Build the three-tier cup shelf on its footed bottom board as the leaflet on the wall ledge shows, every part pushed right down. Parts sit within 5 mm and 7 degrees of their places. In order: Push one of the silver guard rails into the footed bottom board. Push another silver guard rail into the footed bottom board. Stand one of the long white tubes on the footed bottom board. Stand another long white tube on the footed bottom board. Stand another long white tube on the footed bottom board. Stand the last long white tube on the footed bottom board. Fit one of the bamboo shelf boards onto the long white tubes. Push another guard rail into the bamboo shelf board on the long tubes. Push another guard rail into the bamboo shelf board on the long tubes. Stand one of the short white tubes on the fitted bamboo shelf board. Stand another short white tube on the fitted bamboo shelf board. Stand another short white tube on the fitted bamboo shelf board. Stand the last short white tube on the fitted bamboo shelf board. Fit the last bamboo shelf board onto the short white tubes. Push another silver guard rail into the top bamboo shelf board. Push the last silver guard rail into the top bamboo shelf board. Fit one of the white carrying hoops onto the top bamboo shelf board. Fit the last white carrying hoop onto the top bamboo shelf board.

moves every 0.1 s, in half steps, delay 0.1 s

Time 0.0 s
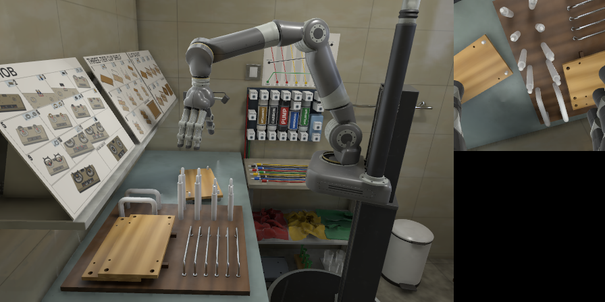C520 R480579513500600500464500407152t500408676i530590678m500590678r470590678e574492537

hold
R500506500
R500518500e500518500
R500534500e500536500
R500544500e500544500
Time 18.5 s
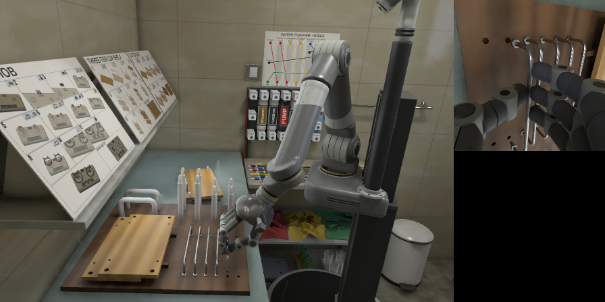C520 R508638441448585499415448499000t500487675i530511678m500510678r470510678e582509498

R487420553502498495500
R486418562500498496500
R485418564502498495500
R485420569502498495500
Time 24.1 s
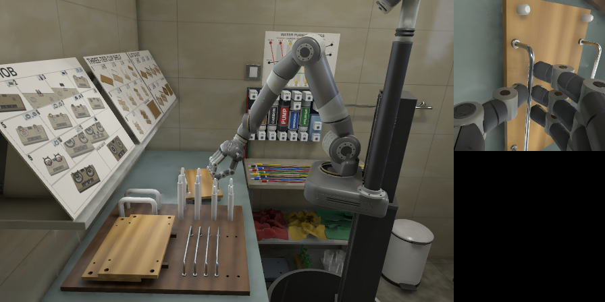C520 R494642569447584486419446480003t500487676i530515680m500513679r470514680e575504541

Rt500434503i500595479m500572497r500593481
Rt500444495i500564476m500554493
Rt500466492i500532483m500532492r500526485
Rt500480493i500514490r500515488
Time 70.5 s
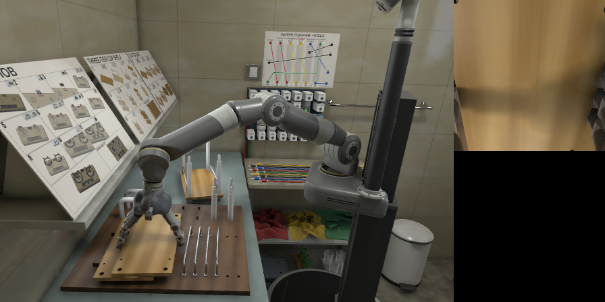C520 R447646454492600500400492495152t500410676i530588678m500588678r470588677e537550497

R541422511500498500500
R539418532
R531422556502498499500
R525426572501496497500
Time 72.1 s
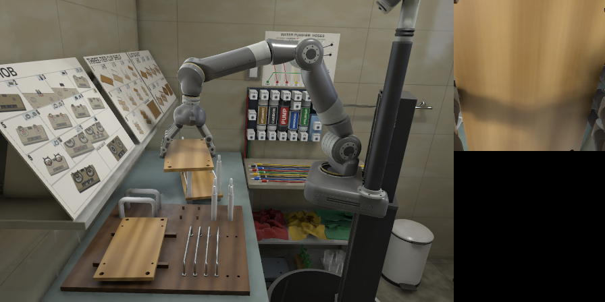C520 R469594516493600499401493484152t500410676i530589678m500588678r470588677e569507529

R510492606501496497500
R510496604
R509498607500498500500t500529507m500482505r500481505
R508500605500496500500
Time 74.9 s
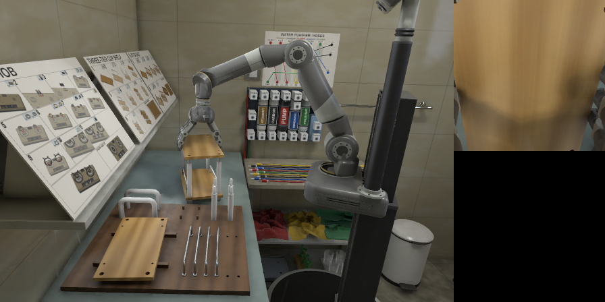C520 R474608575493600498403492477152t500410676i530588678m500588678r470588677e568508548

R503522501
R501520502
R500512500
hold
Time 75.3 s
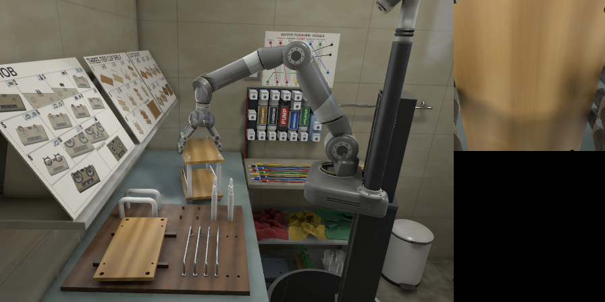C520 R474613575493600497403492477152t500410675i530588678m500588678r470588677e567509549

R502500499500500500500
hold
R500502500t500521506i500489503m500486504r500485504
Rt500507503i500496502m500495502r500495502
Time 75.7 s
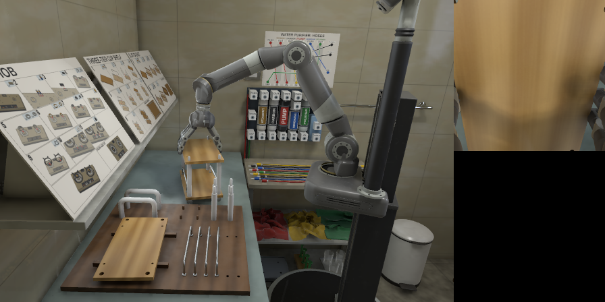C520 R474613575492600497403492477152t500410675i530588678m500588678r470588677e567509549

Rt500499500i500501500m500501500r500501500
Rt500498500i500502500m500502500r500502500
Rt500498500i500503499m500503500r500503500
Rt500497499i500504498m500504499r500504499
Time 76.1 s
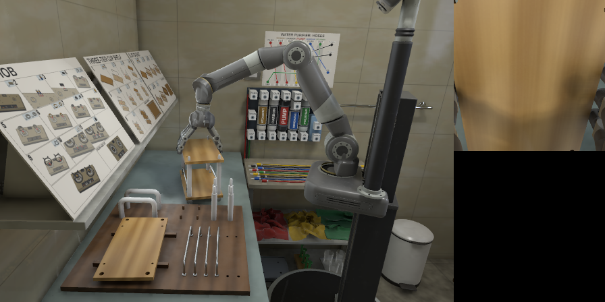C520 R474613575492600497403492477152t500406674i530591678m500591677r470591677e567509549

Rt500493497i500507496m500507497r500507497
Rt500494497i500505497m500505497r500505497
Rt500496498
Rt500499499
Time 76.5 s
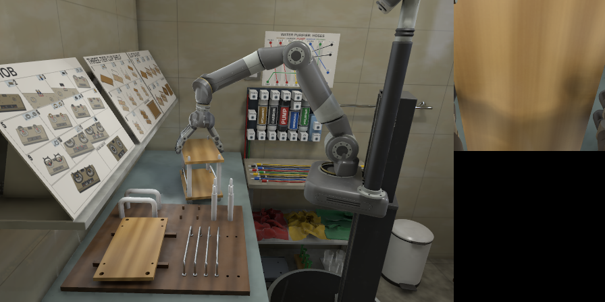C520 R474613575492600497403492477152t500400672i530597674m500597675r470597674e567509549

hold
hold
hold
hold
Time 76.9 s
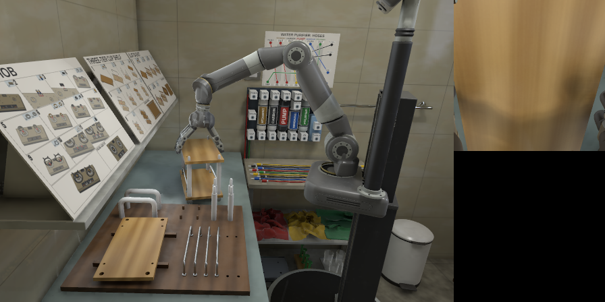C520 R474613575492600497403492477152t500400672i530597674m500598674r470598674e567509549

R501466502t500509504i500492504m500491504r500492504
R503432497t500512504i500489504m500487504r500489504
R510420481499502503500i500489503r500489503
R517432461500502504500t500504502i500490501m500490501r500490501
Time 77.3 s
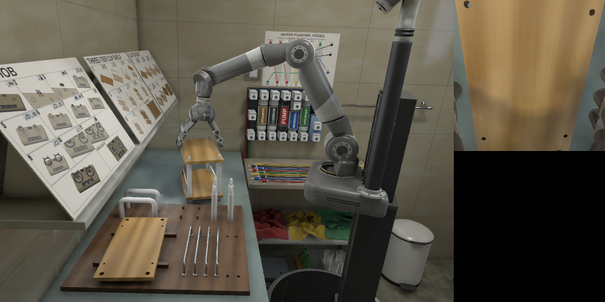C520 R474604574492600497403491477152t500409675i530589678m500588678r470589677e569508548

R528466435500502506500t500498500i500488500m500488500r500487500
R536498414499504507500t500499500i500488500m500488500r500487500
R542512405497504510500t500508500i500488500m500489500r500488500
R542514405497504510500t500513500i500488500m500488500r500487500
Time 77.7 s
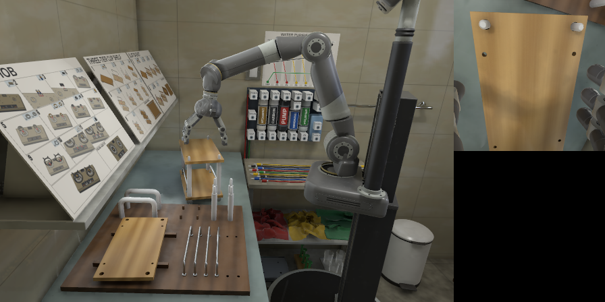C520 R481598558486599497403486480141t500410676i530574678m500573678r470574678e581502542

R542514405497504510500t500512500i500488500m500488500r500487500
R539514404497504510500t500511500i500488500m500488500r500487500
R536514403497504510500t500511500i500488500m500488500r500487500
R534514404497504510500t500511500i500488500m500488500r500487500
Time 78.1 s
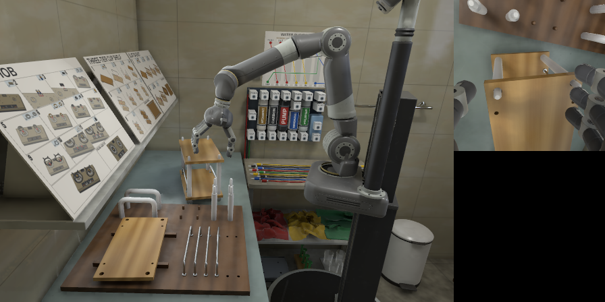C520 R489601537478597496404477483112t500424676i530559678m500559678r470558678e595497537

R534516402497504510500t500511499i500488500m500488500r500488500
R532516403497506510500t500512499i500488500m500488500r500488500
R529518402497506510500t500513500i500488500m500488500r500488500
R525518401499504509500t500513500i500488500m500488500r500488500
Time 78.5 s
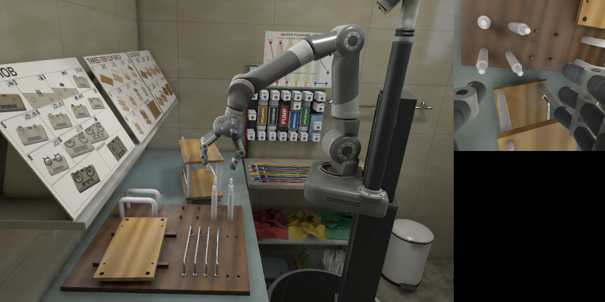C520 R496605515470595496405470488084t500437676i530545678m500544678r470543678e604496534

R523522402499504509500t500512500i500488500m500488500r500488500
R522524400497504510500t500512500i500488500m500488500r500488500
R520526401497504510500t500512500i500488500m500488500r500488500
R517530403499504509500t500512500i500488500m500488500r500489500
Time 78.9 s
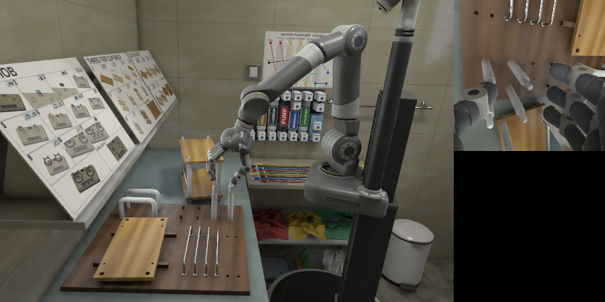C520 R501610493463593497408463491056t500451676i530530678m500530678r470528678e605496531

R514534402499504509500t500512500i500495500m500494500r500495500
R512534402497504510500t500512500i500495500m500495500r500496500
R510538403497506510500t500512500i500497500
R508540404497506510500t500512500
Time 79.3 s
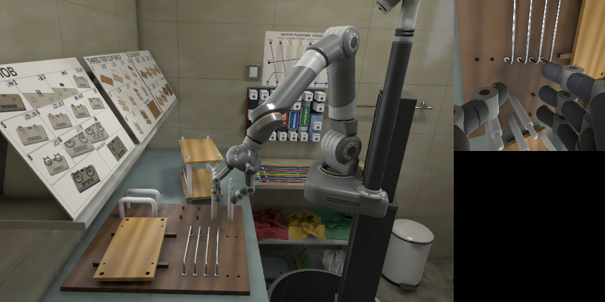C520 R504617472457590498410457494033t500465676i530522678m500521678r470520678e597497526

R507542405497504510500t500512500
R506542407499504509500t500505498i500496499m500497499r500497499e461524431
R505544412499504509500t500503500i500499500m500500499r500501500e466528426
R504546419499504509500t500503499i500498499m500498499r500499499e468532431
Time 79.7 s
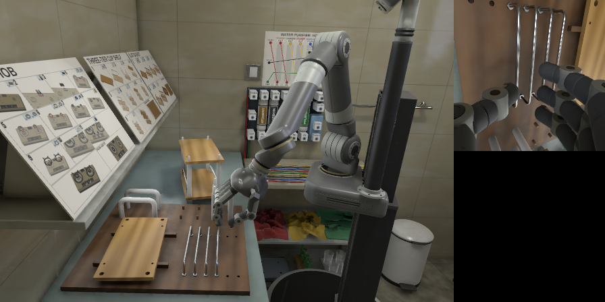C520 R505627450451587499413451498020t500476675i530518678m500519678r470518678e586502513

R501548450499504507500t500509498i500496499m500496499r500496499
R500546478t500500501i500501500m500501500r500500501
R498528496t500503499i500499500m500499500r500498500
Rt500498501i500503501m500503501r500503501
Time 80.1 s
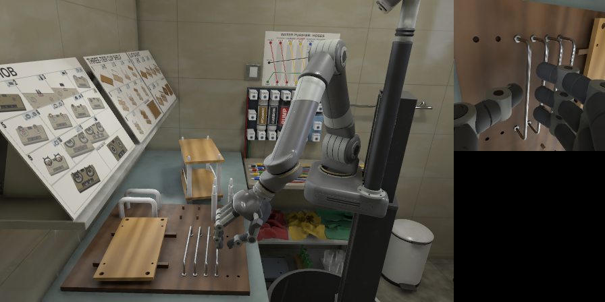C520 R506637440448585500415448500014t500480675i530517677m500517677r470517678e580509500

Rt500499501
hold
hold
hold
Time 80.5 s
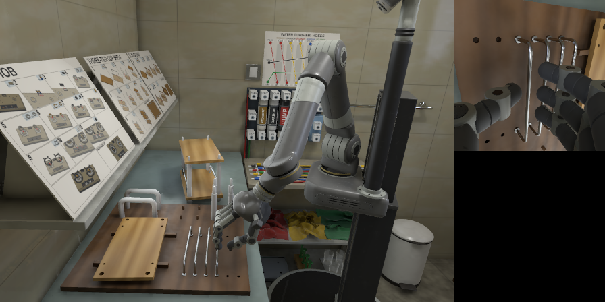C520 R506637440448585500415448500017t500478676i530519678m500519678r470519678e580509500

R492512501
R486524502
R483528500
R483524500
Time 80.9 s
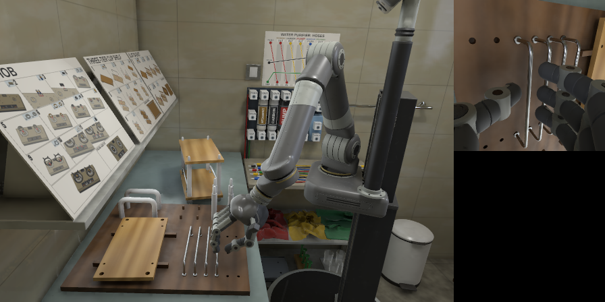C520 R504641441448585500415448500018t500478676i530519678m500519678r470519678e578510499

R486522502
R487522501
R494514500
R498504501
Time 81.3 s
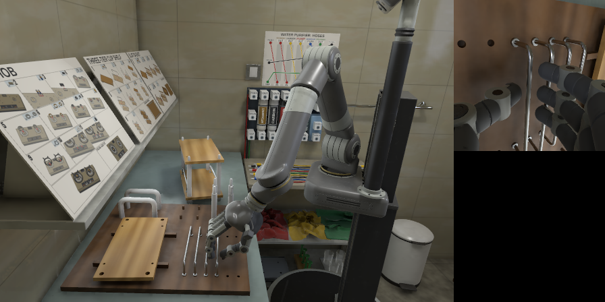C520 R500646441448585500415448500018t500478676i530519678m500519678r470519678e575513496

hold
hold
Rt500504500i500496500m500496500r500496500
Rt500505500i500495500m500495500r500495500
